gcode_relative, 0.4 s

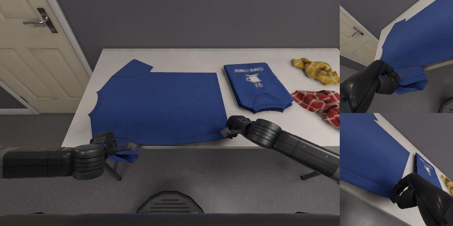R 382 -259 867, 0 0 -100, 100 0 0, 0, tips 17 45 121, 21 59 125, 4 58 125, -12 52 122, -28 54 109. L 293 210 899, 0 0 -100, -96 -29 0, 0, tips 13 -49 121, 18 -58 126, 4 -56 125, -12 -51 122, -28 -53 109. Base. Head 0 54. Camera 63 0 1468, 58 0 -81, 0 -100 0

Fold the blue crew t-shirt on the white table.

T1 G91 G1 X13.1 Y0.1 Z16.8
T2 G91 G1 X35.4 Y0.2 Z44.7 A0.1 B0.1 C-5.0 S0.0
